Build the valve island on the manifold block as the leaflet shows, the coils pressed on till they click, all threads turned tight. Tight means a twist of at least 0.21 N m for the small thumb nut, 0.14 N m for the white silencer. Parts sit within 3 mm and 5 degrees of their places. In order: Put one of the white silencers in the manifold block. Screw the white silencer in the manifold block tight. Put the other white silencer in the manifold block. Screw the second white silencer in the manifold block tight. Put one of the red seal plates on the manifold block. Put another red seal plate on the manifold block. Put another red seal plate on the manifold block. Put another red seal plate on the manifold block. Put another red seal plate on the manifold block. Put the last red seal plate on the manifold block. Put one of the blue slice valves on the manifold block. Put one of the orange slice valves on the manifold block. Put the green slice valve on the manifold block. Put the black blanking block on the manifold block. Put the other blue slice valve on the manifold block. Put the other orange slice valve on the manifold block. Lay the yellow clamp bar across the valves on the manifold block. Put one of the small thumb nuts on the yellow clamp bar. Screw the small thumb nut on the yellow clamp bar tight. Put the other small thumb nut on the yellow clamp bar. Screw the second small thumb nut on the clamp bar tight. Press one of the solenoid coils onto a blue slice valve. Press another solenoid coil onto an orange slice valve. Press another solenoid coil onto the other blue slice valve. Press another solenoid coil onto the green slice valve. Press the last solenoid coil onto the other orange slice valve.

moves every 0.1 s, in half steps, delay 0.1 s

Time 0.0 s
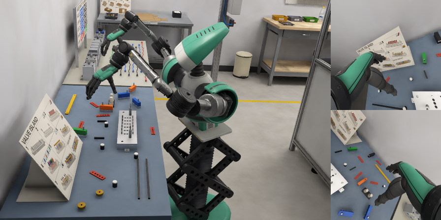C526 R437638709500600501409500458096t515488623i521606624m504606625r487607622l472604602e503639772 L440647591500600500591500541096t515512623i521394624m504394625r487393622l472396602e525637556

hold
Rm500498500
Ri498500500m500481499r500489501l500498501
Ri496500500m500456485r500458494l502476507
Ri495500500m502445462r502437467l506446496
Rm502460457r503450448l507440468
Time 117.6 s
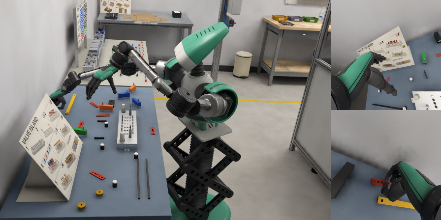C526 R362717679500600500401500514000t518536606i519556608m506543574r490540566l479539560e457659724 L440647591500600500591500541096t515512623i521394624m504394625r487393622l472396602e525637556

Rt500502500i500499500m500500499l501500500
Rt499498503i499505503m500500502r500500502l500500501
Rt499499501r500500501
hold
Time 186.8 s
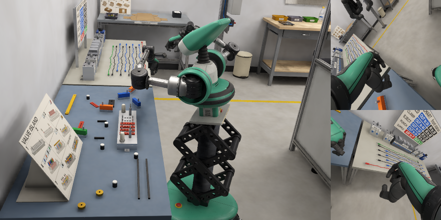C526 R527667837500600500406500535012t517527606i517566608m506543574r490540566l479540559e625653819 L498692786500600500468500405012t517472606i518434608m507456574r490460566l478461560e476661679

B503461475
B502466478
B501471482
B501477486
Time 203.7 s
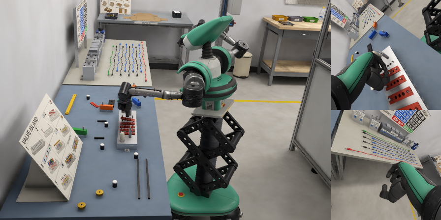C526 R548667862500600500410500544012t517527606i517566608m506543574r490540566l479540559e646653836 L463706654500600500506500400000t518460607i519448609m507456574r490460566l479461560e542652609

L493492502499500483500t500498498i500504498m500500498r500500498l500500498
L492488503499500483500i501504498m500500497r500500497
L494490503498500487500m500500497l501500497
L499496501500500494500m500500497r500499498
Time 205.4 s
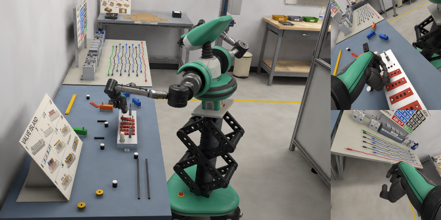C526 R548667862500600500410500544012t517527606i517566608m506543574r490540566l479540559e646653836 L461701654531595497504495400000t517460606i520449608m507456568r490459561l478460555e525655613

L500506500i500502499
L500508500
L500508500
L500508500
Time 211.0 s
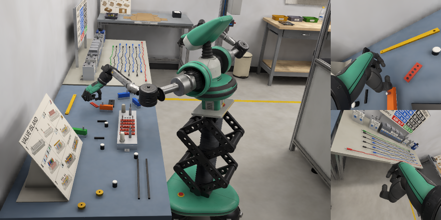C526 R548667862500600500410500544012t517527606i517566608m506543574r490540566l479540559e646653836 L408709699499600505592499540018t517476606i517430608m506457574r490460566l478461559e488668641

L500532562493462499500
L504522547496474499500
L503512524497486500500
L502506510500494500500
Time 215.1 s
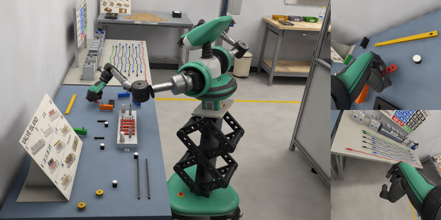C526 R548667862500600500410500544012t517527606i517566608m506543574r490540566l479540559e645653836 L408716715500600500576500565007t518469607i518439608m506457566r490459558l479460553e479673662

hold
L501498499500502500500
L505492488500510500500m500499499r500498499
L510484474500520500500
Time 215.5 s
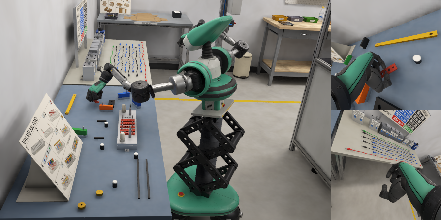C526 R548667862500600500410500544012t517527606i517566608m506543574r490540566l479540559e645653836 L408716715500600500576500565007t518469607i518439608m506456564r490458556l478459551e479673662

L516474458500530500500
L522466449501540499500
L526462445501546499500
L527464444501548499500
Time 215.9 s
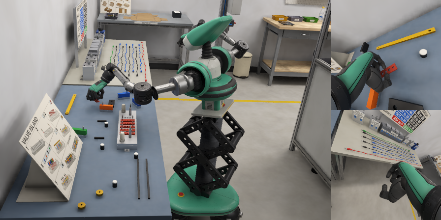C526 R548667862500600500410500544012t517527606i517566608m506543574r490540566l479540559e645653836 L411711708500600500588500548008t518469607i518439608m506455563r490457556l478459551e484670649

L529468445501550499500
L531472445501550499500
L534476447501550499500
L536480449501550499500
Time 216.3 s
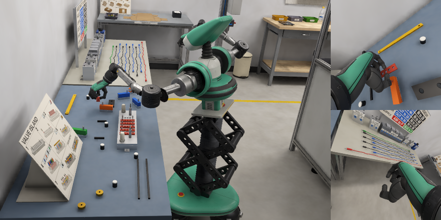C526 R548667862500600500410500544012t517527606i517566608m506543574r490540566l479540559e645653836 L417704696501600500599499513008t518469607i518439608m506455563r490457556l478459551e495666632

L537484450503552500500
L540486453503552500500
L542488454501550499500
L542488457501550499500
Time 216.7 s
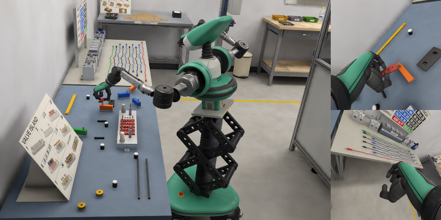C526 R548667862500600500410500544012t517527606i517566608m506543574r490540566l479540559e645653836 L425701685501600501597499476008t518469607i518439608m506455563r490457556l478459551e510659620

L545488460501552499500
L546488461501552499500e551490479
L548486462500552497500
L551486465501552496500
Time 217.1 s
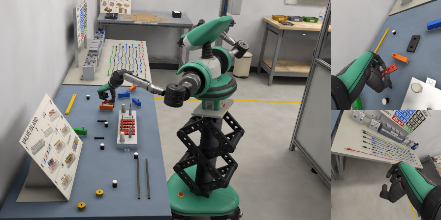C526 R548667862500600500410500544012t517527606i517566608m506543574r490540566l479540559e646653836 L435698677501600500581499442008t518469607i518439608m506455563r490457556l478459551e523655614

L554490468501552496500
L555488469500552497500
L558488472500552497500
L560490473500552497500
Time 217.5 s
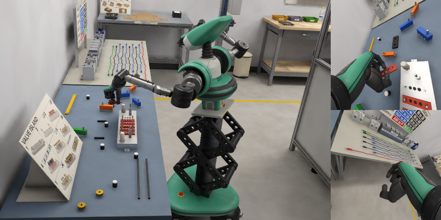C526 R548667862500600500410500544012t517527606i517566608m506543574r490540566l479540559e646653836 L446695669502600499554498416008t518469607i518439608m506455563r490457556l478459551e531654611

L558492475500548497500
L554496479500544497500
L545506487498536496500
L532520491498526496500
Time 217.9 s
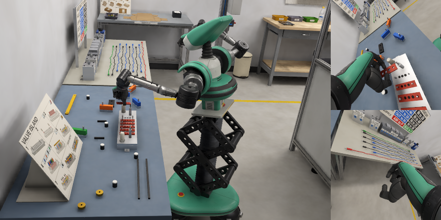C526 R548667862500600500410500544012t517527606i517566608m506543574r490540566l479540559e646653836 L458693664501600498522498402008t518469607i518439608m506455563r490457556l478459551e536654610

L518542495500516497500
L508558497
L501556499500502497500
L500544500
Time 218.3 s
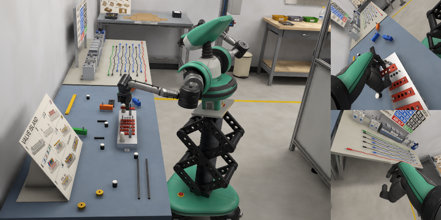C526 R548667862500600500410500544012t517527606i517566608m506543574r490540566l479540559e646653836 L462701663502600498509498400008t518469607i518439608m506455563r490457556l478459551e538654610

L500524500
L500508500
L500500500
hold
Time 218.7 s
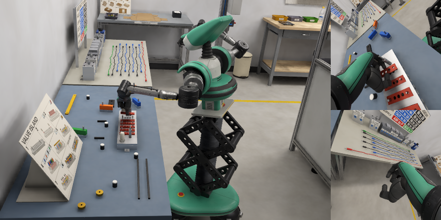C526 R548667862500600500410500544012t517527606i517566608m506543574r490540566l479540559e646653836 L462707663503600498509497400008t518469607i518439608m506455563r490457556l478459551e537654610

hold
L501502499
L501504499498502496500
L501506499
L501508499
L501508499
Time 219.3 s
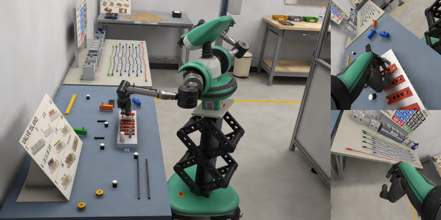C526 R548667862500600500410500544012t517527606i517566608m506543574r490540566l479540559e646653836 L462708663505600497508497400008t518469607i518439608m506455563r490457556l478459551e536654610

L503508500
L501508501
L501510501
L501510499
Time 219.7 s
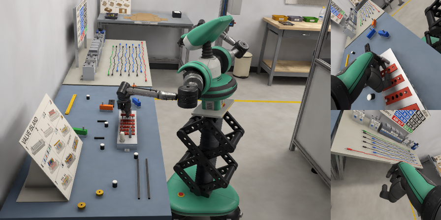C526 R548667862500600500410500544012t517527606i517566608m506543574r490540566l479540559e646653836 L463710662505600497508497400008t518469607i518439608m506455563r490457556l478459551e536654610

L501510499
L503510500
L501510499
L501510499
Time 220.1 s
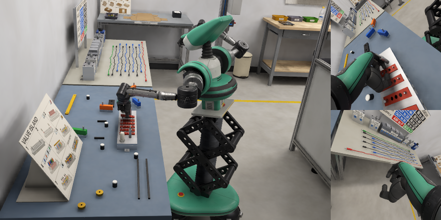C526 R548667862500600500410500544012t517527606i517566608m506543574r490540566l479540559e646653836 L462712663505600497508497400008t518469607i518439608m506455563r490457556l478459551e536654610

L503510500
L503508500
L503506500499502501500
hold
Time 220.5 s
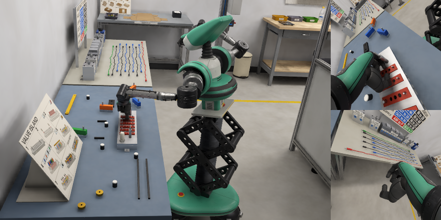C526 R548667862500600500410500544012t517527606i517566608m506543574r490540566l479540559e646653836 L462713663506600497508497400008t518469607i518439608m506455563r490457556l478459551e536654610

hold
hold
L500498500500500500500
hold
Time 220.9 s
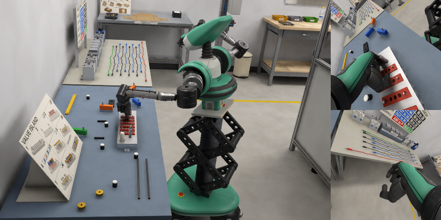C526 R548667862500600500410500544012t517527606i517566608m506543574r490540566l479540559e646653836 L462714663506600497508497400008t518469607i518439608m506455563r490457556l478459551e535654610

hold
hold
L501500499t500496498i501505498
L503502500499502501500t500499500i500501500
L503504500497502503500t500501500i500499500
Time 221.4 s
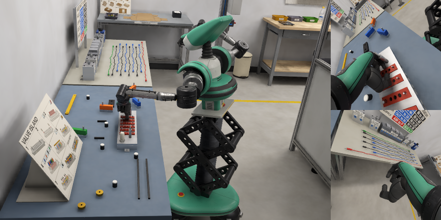C526 R548667862500600500410500544012t517527606i517566608m506543574r490540566l479540559e646653836 L462713663506600498508497400008t518469607i518438608m506455563r490457556l478459551e535654610

Lt500502500i500498500
Lt500503500i500497500
Lt500504501i500497500
Lt500503500
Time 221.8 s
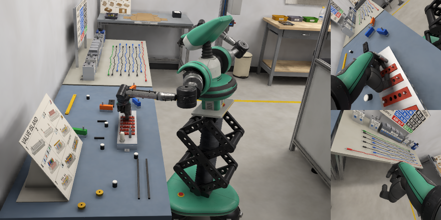C526 R548667862500600500410500544012t517527606i517566608m506543574r490540566l479540559e646653836 L462714662506600497508496400010t518471607i518436608m506455563r490457556l478459551e535654610

Lt500503500i500498499
Lt500503500
Li499499500
L503492500
L503474500t499502501
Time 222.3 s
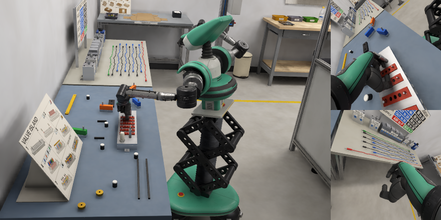C526 R548667862500600500410500544012t517527606i517566608m506543574r490540566l479540559e646653836 L462714662506600497508496400014t518474606i517434607m506455563r490457556l478459551e535654610

L503450500t500499501
L503428500i500501500
L500420503t500498500
L498430509500504500500m500500501
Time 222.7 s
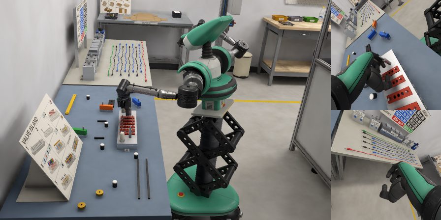C526 R548667862500600500410500544012t517527606i517566608m506543574r490540566l479540559e646653836 L463705662505600496508496400015t517474607i517433608m506455563r490457556l478459551e536653610

L497450521501510499500m500501505r500501502l501502503
L492474544500518500500m500502507r500502506l500502505
L486494569501528501500m500502508r500502504
L482506591501540501500m500500506r500502506
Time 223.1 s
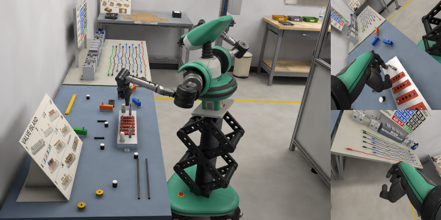C526 R548667862500600500410500544012t517527606i517566608m506543574r490540566l479540559e646653836 L462693667504600496501496400013t517473607i517434608m506456567r490458558l479460554e532654611

L481512607501546501500r500501505l501500502
L480514614501548501500t500499500
L480514614501548501500m500500501r500500502l501500502
L480512614503548503500m500500501r500500501l500500502
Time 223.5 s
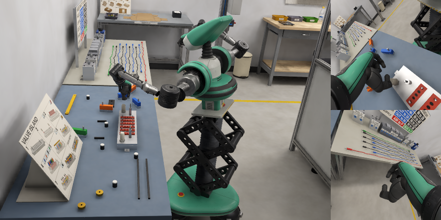C526 R548667862500600500410500544012t517527606i517566608m506543574r490540566l479540559e646653836 L458696688503600496469497405013t517473607i517434608m506456573r490460565l479461557e512658619

L480514614503550503500e404524585
L480514614504550501500e408518598
L479512616504548501500e417516609
L480514614501548501500e428514618
